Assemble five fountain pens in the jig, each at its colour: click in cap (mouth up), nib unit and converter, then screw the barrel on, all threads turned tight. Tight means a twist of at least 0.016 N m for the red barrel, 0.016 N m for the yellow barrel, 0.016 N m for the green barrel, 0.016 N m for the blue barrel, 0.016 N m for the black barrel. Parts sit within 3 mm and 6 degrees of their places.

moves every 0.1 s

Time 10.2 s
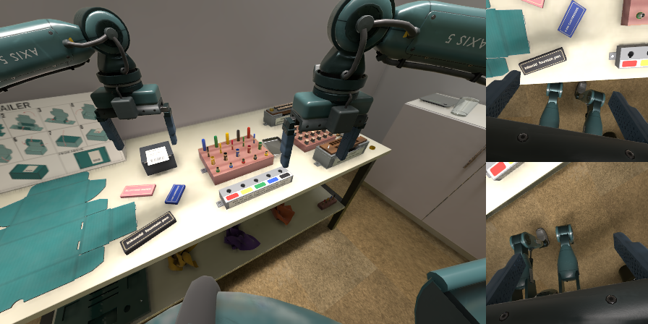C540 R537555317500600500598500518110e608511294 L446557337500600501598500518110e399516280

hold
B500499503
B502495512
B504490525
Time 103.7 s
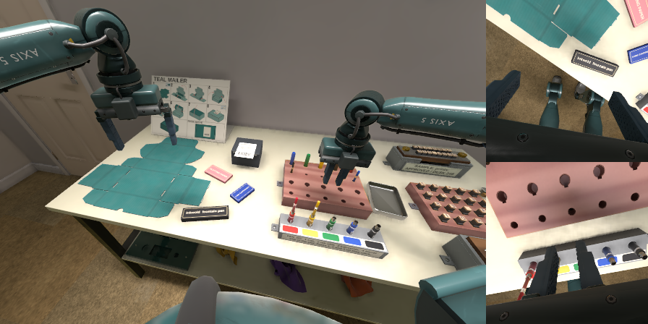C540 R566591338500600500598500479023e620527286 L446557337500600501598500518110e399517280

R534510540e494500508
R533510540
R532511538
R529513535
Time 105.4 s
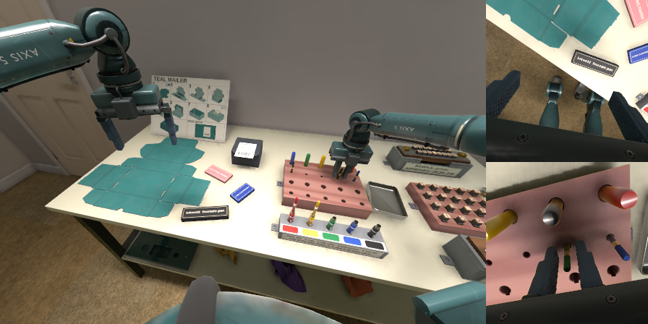C540 R587611364500600500598500478018e612533296 L446557337500600501598500518110e399517280

R500500500500500500500
hold
hold
hold
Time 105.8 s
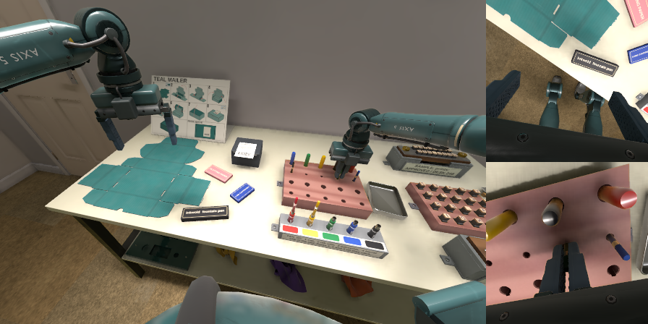C540 R587611364500600500598500478006e612533296 L446557337500600501598500518110e399517280

R500496500
R500490500
R499483500
R499479500e501490498
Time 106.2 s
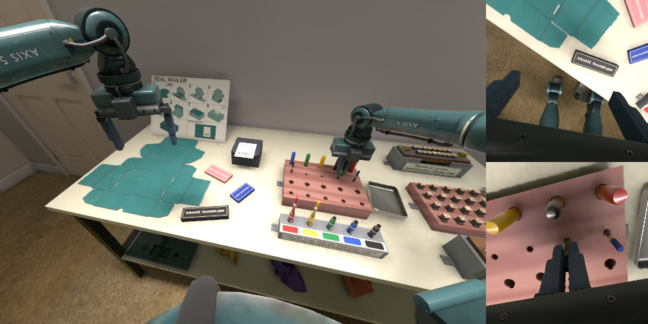C540 R587606364500600501598500478006e613532296 L446557337500600501598500518110e399517280

R496479492
R489483478
R483487465
R479488459
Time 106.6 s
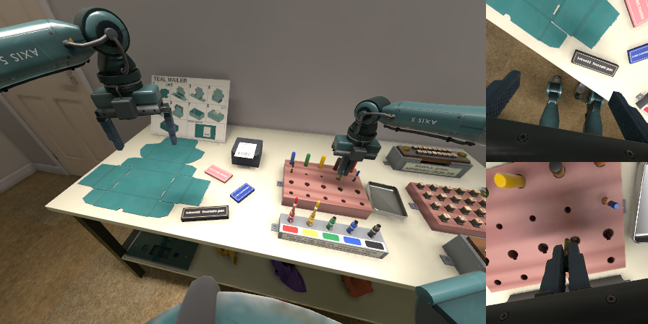C540 R582599353501600501598500478006e617529290 L446557337500600501598500518110e399517280

R478489456
R477490455
R477492455
R477493456
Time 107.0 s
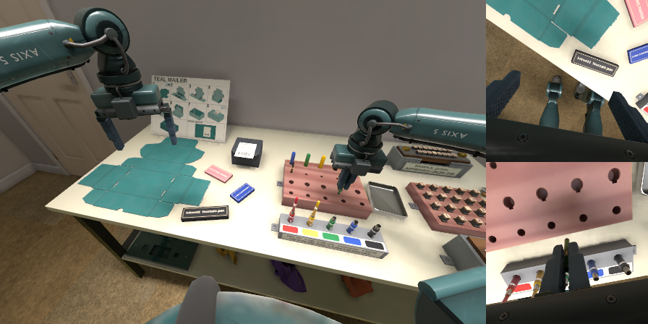C540 R572595334501600501598500478006e624530281 L446557337500600501598500518110e399517280

R478494458499500501500
R480496462e506499489
R484500469
R488504477
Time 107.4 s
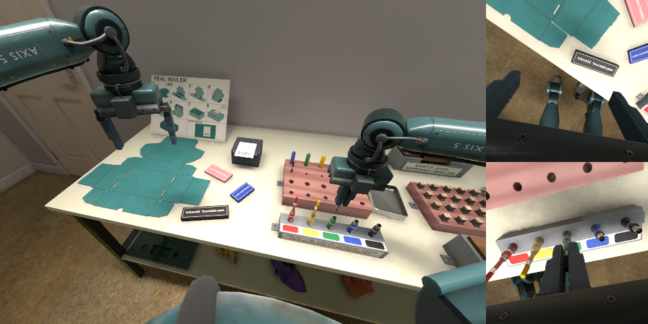C540 R565594319500600501598500478006e626530276 L446557337500600501598500518110e399516280

R493506486
R497505494
hold
hold
hold
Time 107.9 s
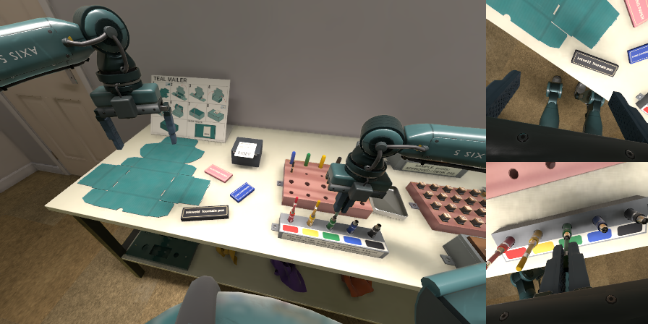C540 R563595316500600500598500478006e626530276 L446557337500600501598500518110e399516280

R501502501
R501504501
R501504500
R500504500
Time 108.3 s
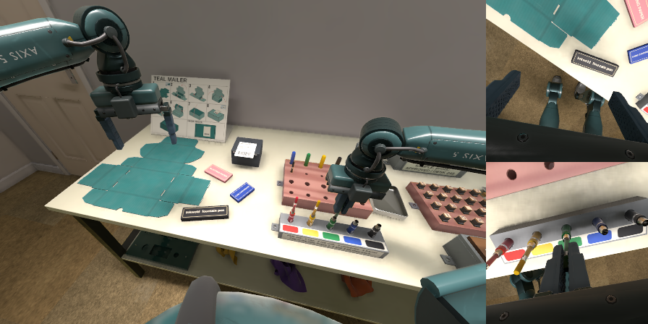C540 R564597317500600500598500478006e626531276 L446557337500600501598500518110e399516280

R500504500
R500504501
hold
R500501500
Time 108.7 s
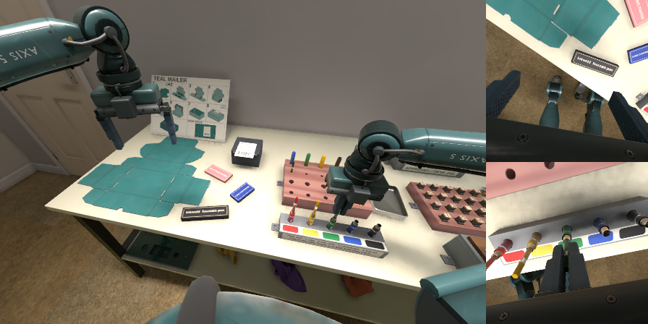C540 R564598317499600500598501478006e626531276 L446557337500600501598500518110e399516280

hold
hold
R500505500
R500509500
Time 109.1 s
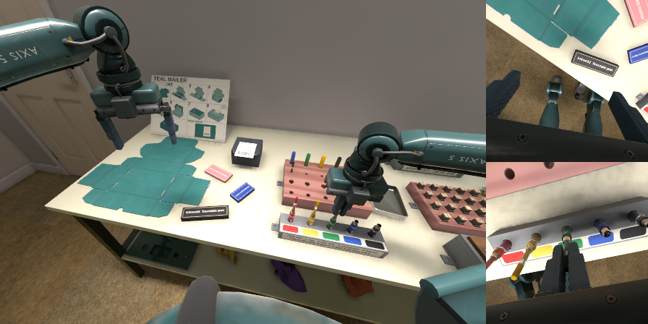C540 R563599316500600500598500478006e626531276 L446557337500600501598500518110e399516280

R501510500
R501509501
R501511501
R501512501
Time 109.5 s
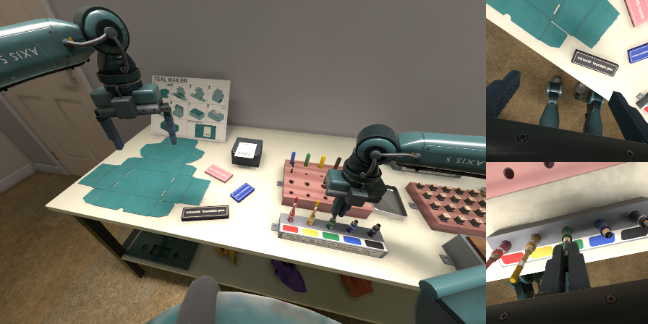C540 R563600317500600500598500478006e626531277 L446557337500600501598500518110e399517280

R501513500500500500500
hold
hold
R501506501
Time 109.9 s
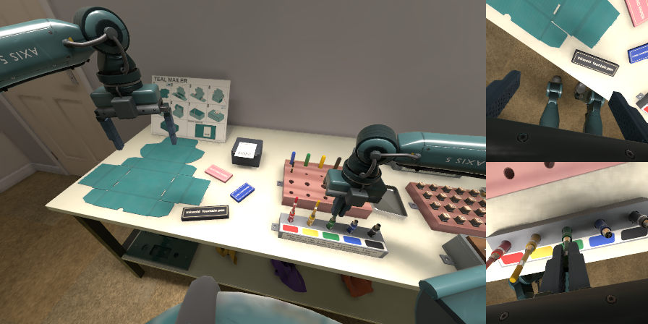C540 R564600317500600501598500478006e626531277 L446557337500600501598500518110e399517280

R501500501
R501499501
hold
hold
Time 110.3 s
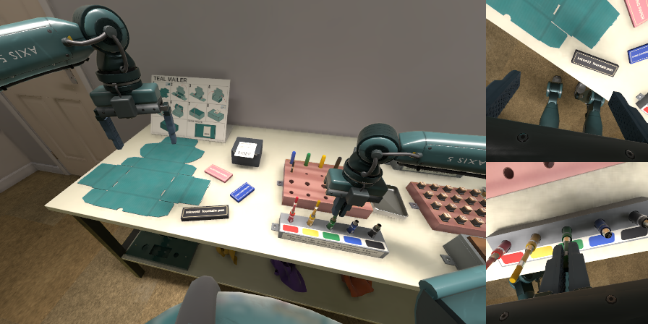C540 R563599316499600500598501478006e626531276 L446557337500600501598500518110e399516280

hold
R501498500501500500517
hold
hold
hold
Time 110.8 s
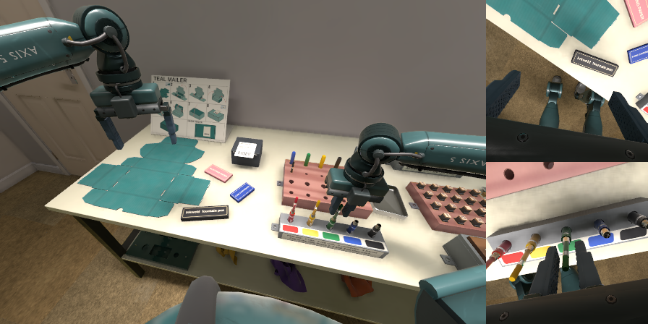C540 R564599317499600501598501478023e626532276 L446557337500600501598500518110e399516280

R499499500
R499492500
R500483500
R500476500
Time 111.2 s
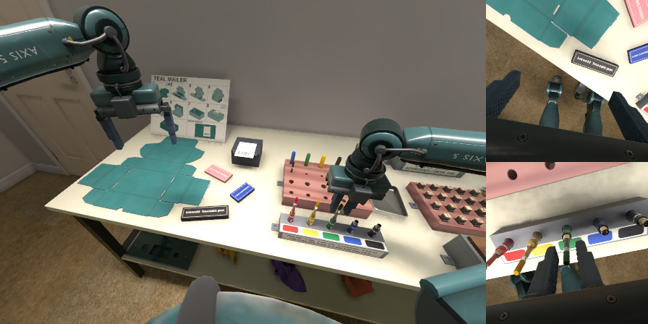C540 R564595317499600501598501478023e627531275 L446557337500600501598500518110e399516280

R502474502
R512483514
R523495527499500500500
R531504536e499498502
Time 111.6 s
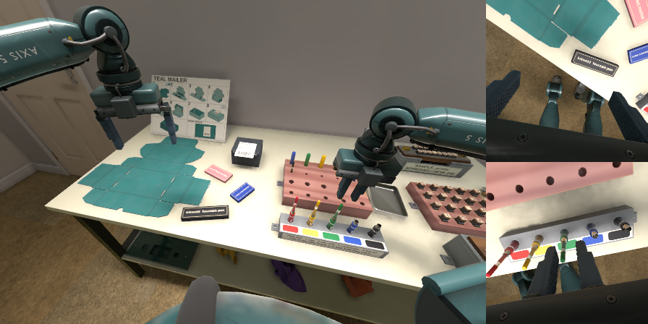C540 R569588323499600500598501478023e627530274 L446557337500600501598500518110e399516280

R533507540e498496504
R534508541
R534509541
R534510540
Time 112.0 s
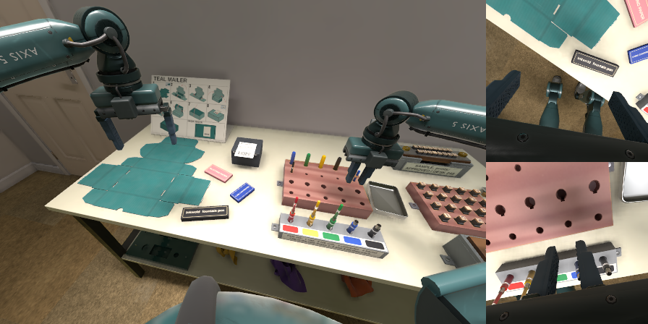C540 R583592340499600500598501478023e625529278 L446557337500600501598500518110e399516280

R534511540
R532512538501500499500
R529513535
R523513528
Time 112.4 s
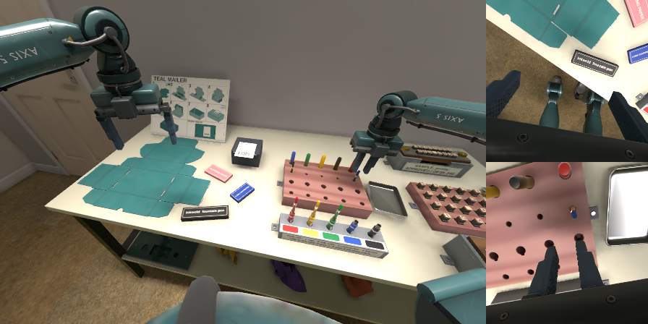C540 R596597356500600500598500478023e621529285 L446557337500600501598500518110e399516280

R516515519
R508521510
R503526504e495505508
R501525501
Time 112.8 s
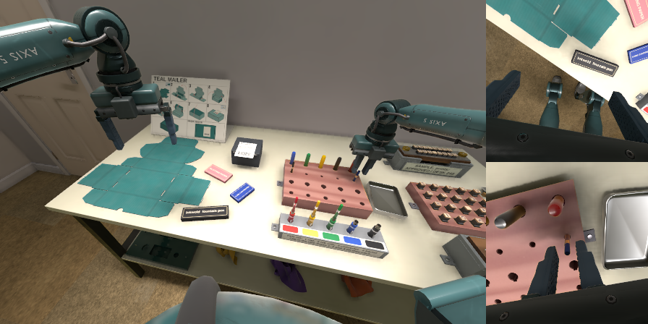C540 R601605361500600500598500478023e617532290 L446557337500600501598500518110e399516280

R500520500
R500513499
R500506500
hold
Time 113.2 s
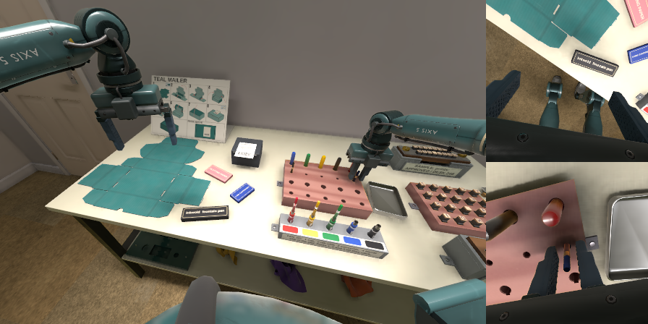C540 R601611361500600500598500478023e617534291 L446557337500600501598500518110e399517280

hold
hold
R500499500500500500477
hold
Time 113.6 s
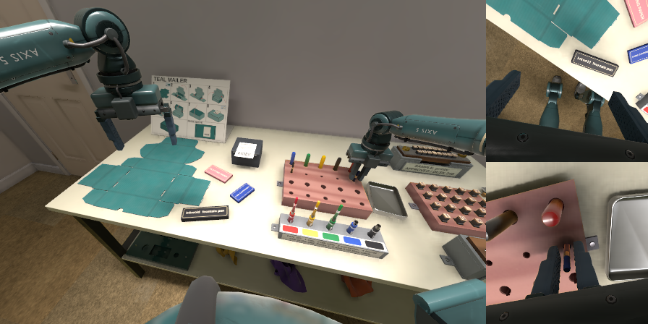C540 R601611361500600500598500478013e617534291 L446557337500600501598500518110e399517280

R500500500
hold
hold
hold
R500497500
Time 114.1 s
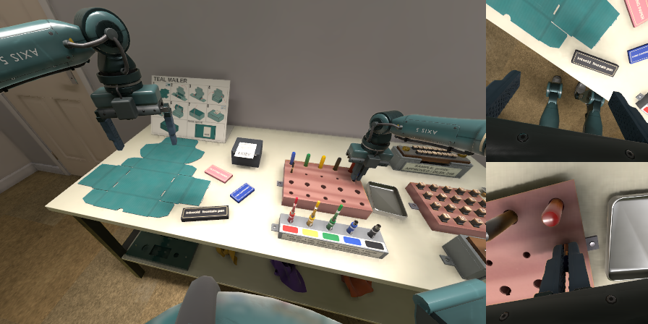C540 R601611361500600500598500478006e617533291 L446557337500600501598500518110e399517280

R499491500
R499483500
R500479500
R496479492
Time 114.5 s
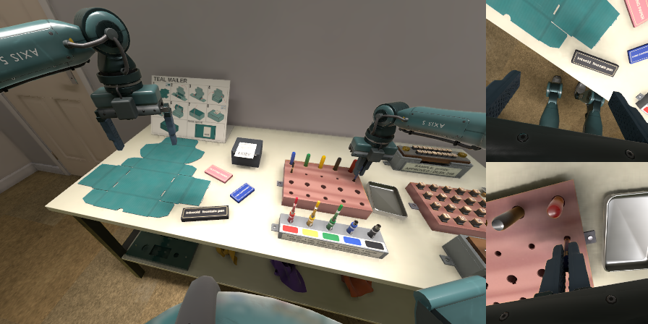C540 R601604361500600501598500478006e618532290 L446557337500600501598500518110e399517280

R489483478
R483486466
R479488459
R477490456
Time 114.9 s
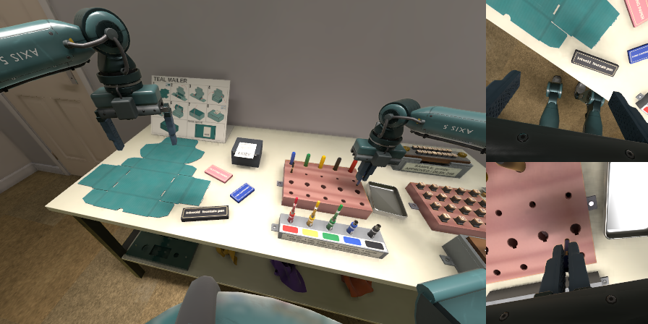C540 R593598346500600501598500478006e624531280 L446557337500600501598500518110e399517280

R477491455
R477491455
R477492454
R478495457
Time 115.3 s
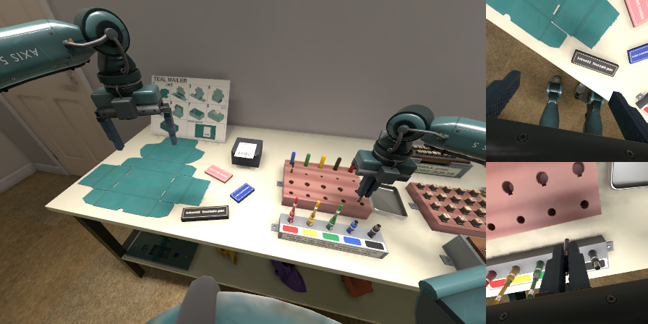C540 R583594327500600501598500478006e630535268 L446557337500600501598500518110e399517280

R480497462
R484500469499500501500
R489504477
R493506486
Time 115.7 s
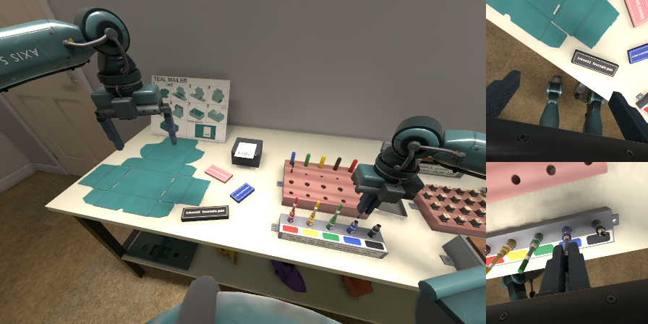C540 R577595315499600501598501478006e632537262 L446557337500600501598500518110e399517280

R497505494
hold
hold
hold
R500502501
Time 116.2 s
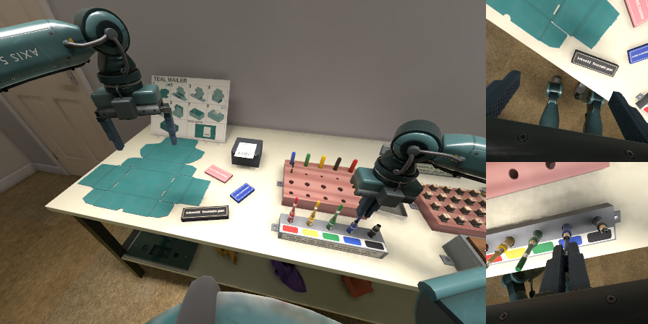C540 R577596314499600501598501478006e632538262 L446557337500600501598500518110e399517280

R500503501
R500504501
R500504501
R500504500
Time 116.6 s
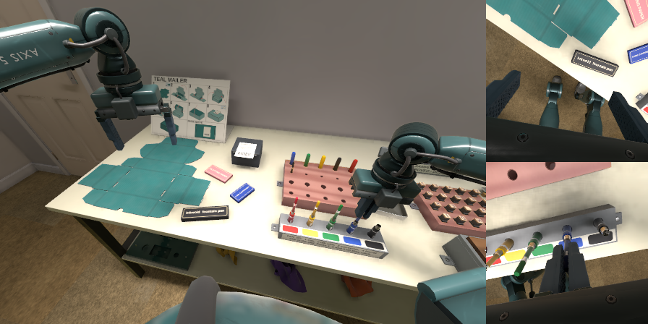C540 R577597314499600500598501478006e632538262 L446557337500600501598500518110e399517280

R500504500
hold
hold
hold
R500504500
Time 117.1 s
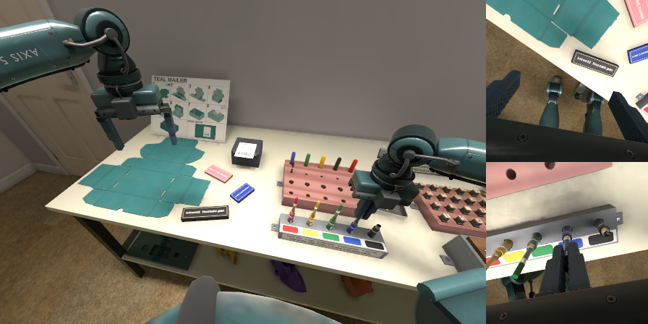C540 R577598314499600500598501478006e632538262 L446557337500600501598500518110e399517280

R500508500
R500510500
R500510500
R501511501
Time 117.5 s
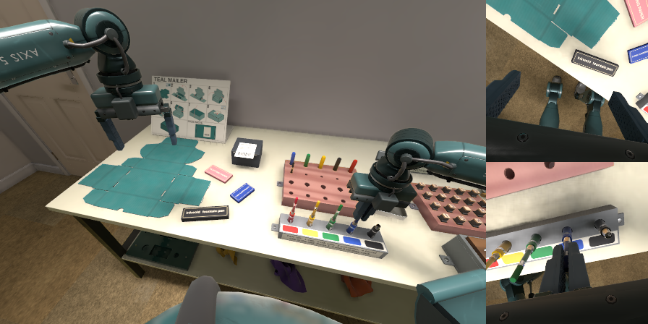C540 R577600314500600501598501479006e632538263 L446557337500600501598500518110e399517280

R501513501
hold
hold
R501506500
R501500500
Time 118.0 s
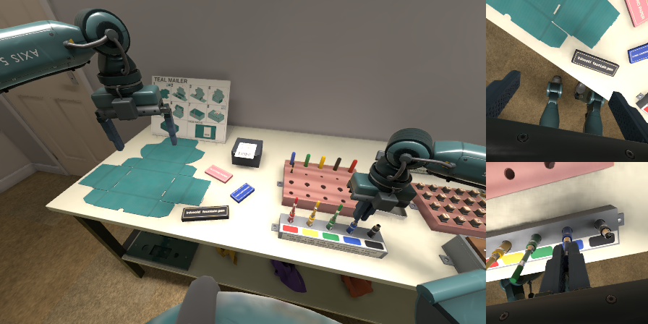C540 R577600314499600500598501479006e632538263 L446557337500600501598500518110e399517280

R500499500
hold
R500499501
hold
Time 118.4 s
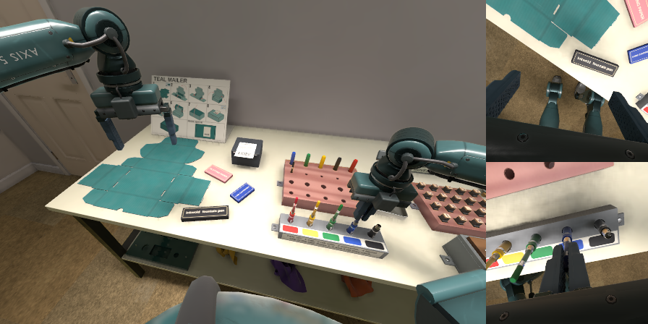C540 R577600314499600500598501478006e632538262 L446557337500600501598500518110e399517280

R500499501500500500517
hold
hold
hold
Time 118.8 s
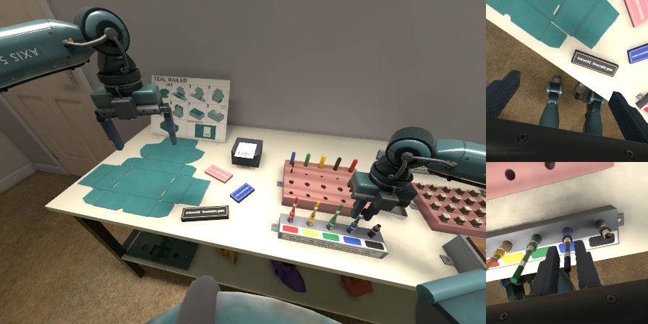C540 R577600314499600500598501478023e632538263 L446557337500600501598500518110e399517280

R500498499
R500491499
R500483500
R500476500
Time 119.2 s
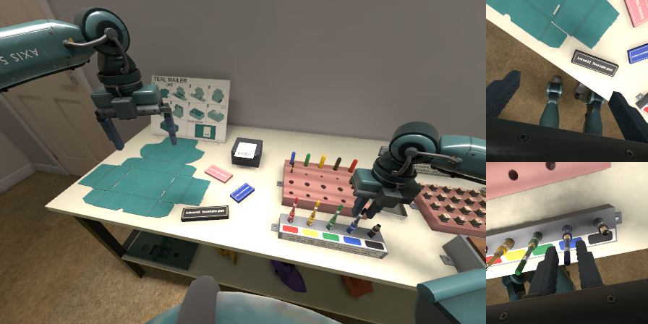C540 R577596314499600501598501478023e632538262 L446557337500600501598500518110e399517280

R498474502
R492483515
R485495530e487481533
R479503541e481474542
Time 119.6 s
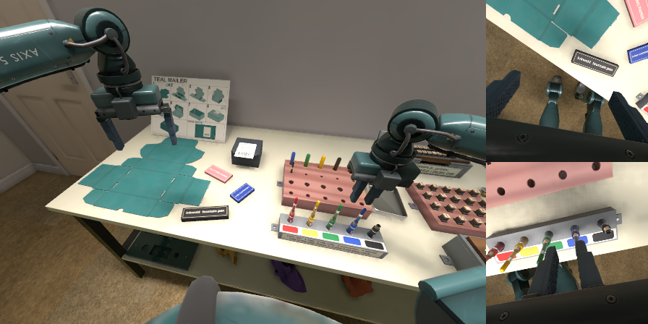C540 R573589320499600500598501478023e629534269 L446557337500600501598500518110e399517280

R477504545e476476544
R477506545
R477507545
R477508545
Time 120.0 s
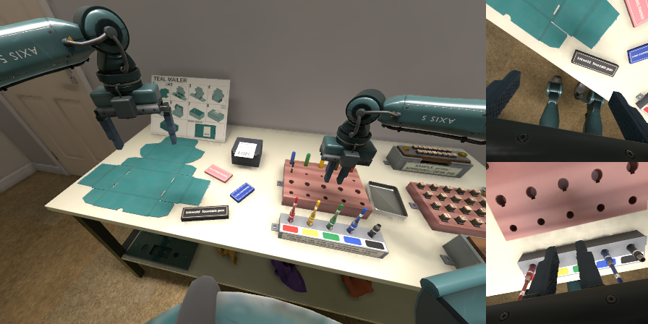C540 R564591339500600500598500478023e618525288 L446557337500600501598500518110e399516280

R477508545
R477510544
R477511544501499500500
R478511541e463504528
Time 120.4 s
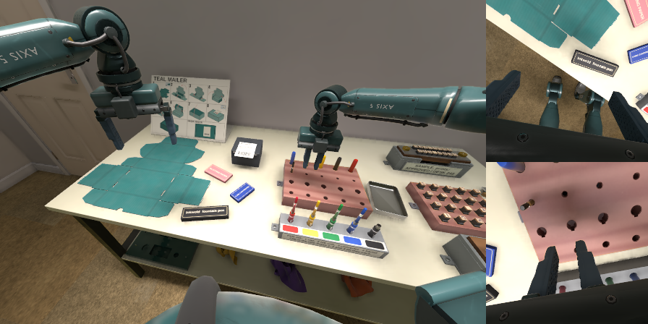C540 R554594359500600500598500479023e603525303 L446557337500600501598500518110e399516280

R481512537e464505524
R485513529
R490515521
R495521511
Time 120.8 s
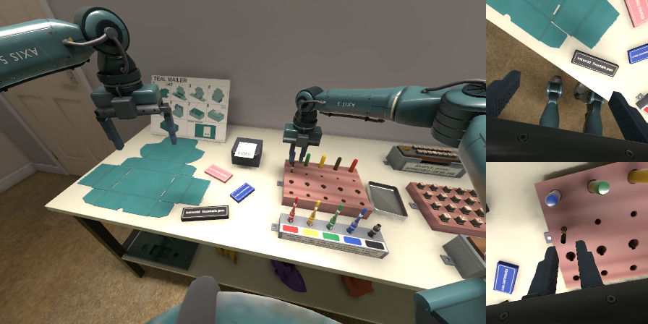C540 R547600371500600500598500479023e590528311 L446557337500600501598500518110e399516280

R499526503
R501526500
R501521500
R500512500
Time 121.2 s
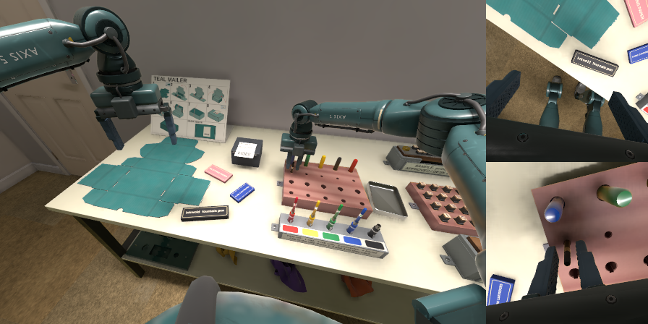C540 R547610372500600500598500479023e588533313 L446557337500600501598500518110e399516280

R500505500
hold
hold
hold
R500500500500500500477
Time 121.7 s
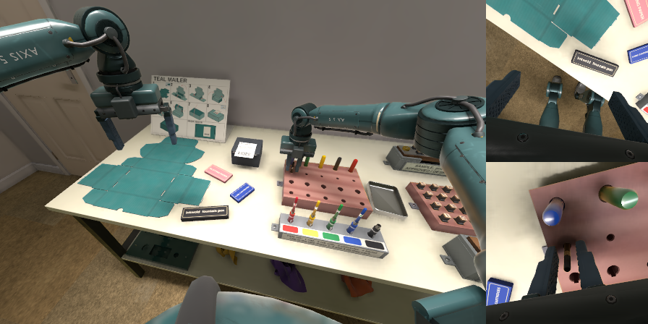C540 R547611372500600500598500479023e588534313 L446557337500600501598500518110e399516280

hold
hold
hold
hold
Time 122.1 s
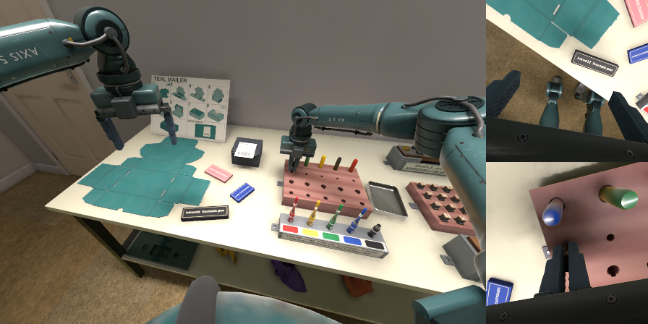C540 R547611372500600501598500479006e588534313 L446557337500600501598500518110e399516280

hold
R500497500
R500490500
R500483500
R500479500
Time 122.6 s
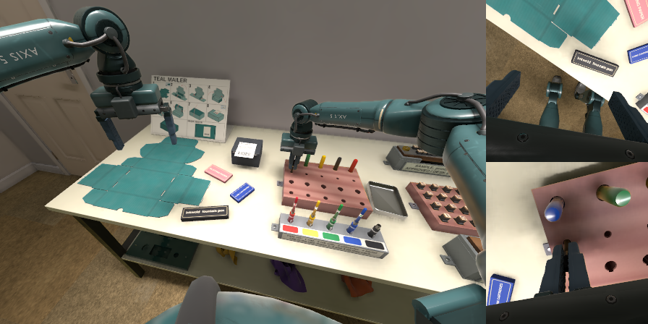C540 R547607372500600501598500479006e588532312 L446557337500600501598500518110e399516280

R505480493
R514484480
R523488468
R527491461e540490473
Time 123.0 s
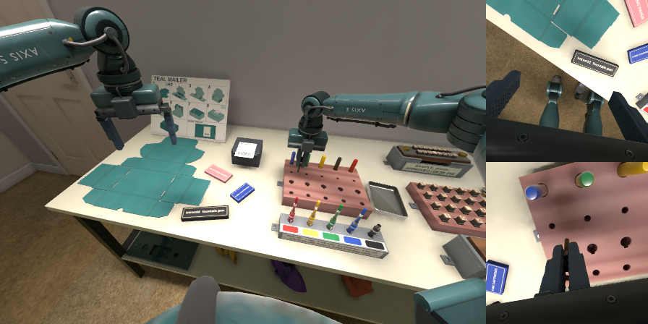C540 R552600365500600501598500479006e598528307 L446557337500600501598500518110e399516280

R529492459e539493470
R529493459e538498467
R530493459e536501464
R530493459
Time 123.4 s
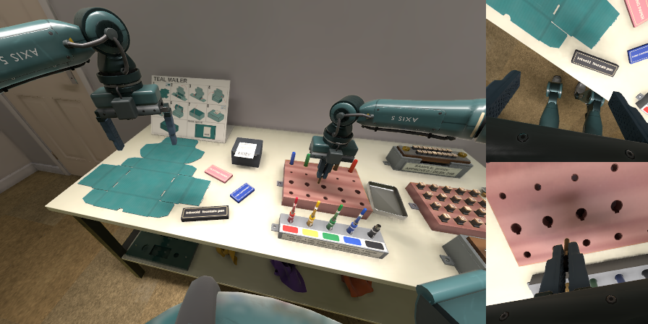C540 R565597347500600501598501479006e615526292 L446557337500600501598500518110e399517280

R529494458
R529495458
R530495458
R530496458
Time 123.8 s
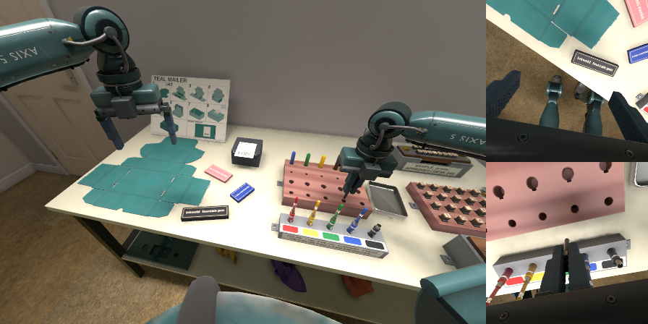C540 R577594329499600501598501479006e628532273 L446557337500600501598500518110e399516280

R528498460
R525499465
R521501472
R515505479
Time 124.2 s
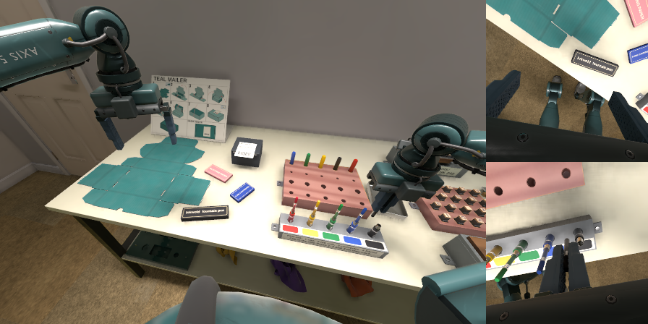C540 R588594315499600501598501479006e634541254 L446557337500600501598500518110e399516280

R509506487
R504504495
R501502499
hold
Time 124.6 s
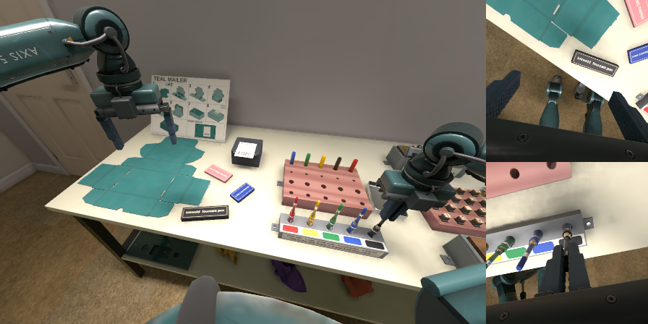C540 R590595311500600501598500479006e634543249 L446557337500600501598500518110e399516280

hold
hold
R500501500
R501502501
R501504501
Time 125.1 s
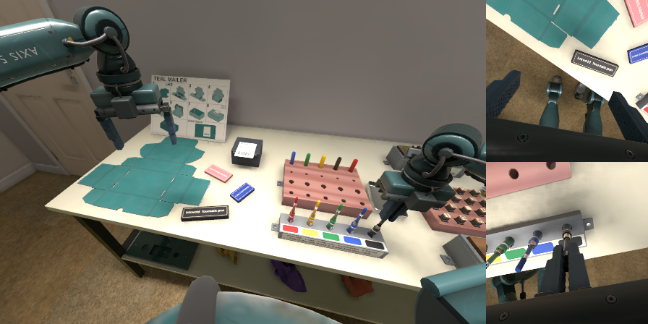C540 R590596311500600501598501479006e634543249 L446557337500600501598500518110e399516280

R500504500
R500504499
R500504500
hold
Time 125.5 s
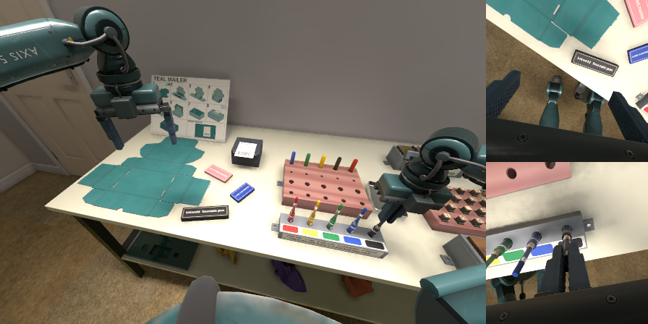C540 R590598311500600501598501479006e634543249 L446557337500600501598500518110e399516280

hold
R500500500
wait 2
R500504500
R500508500
R500510500
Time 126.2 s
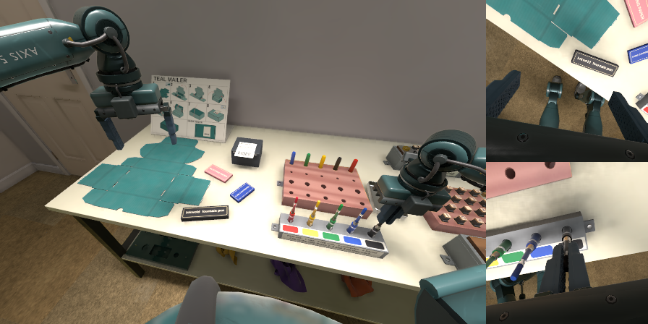C540 R590599311500600501598501479006e634543249 L446557337500600501598500518110e399516280

R500509500
R501511500
R501512500
hold
hold
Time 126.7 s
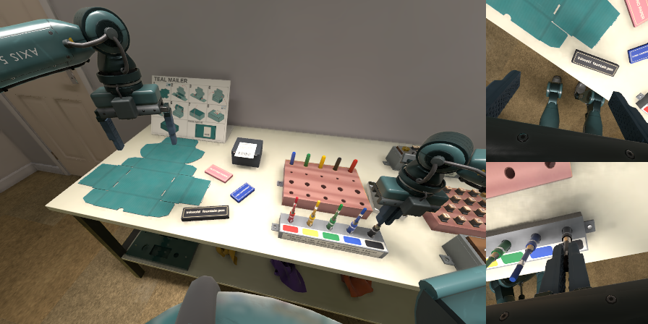C540 R590600312500600501598500479006e634543250 L446557337500600501598500518110e399517280

R501506500
R501500500
R501499500
hold
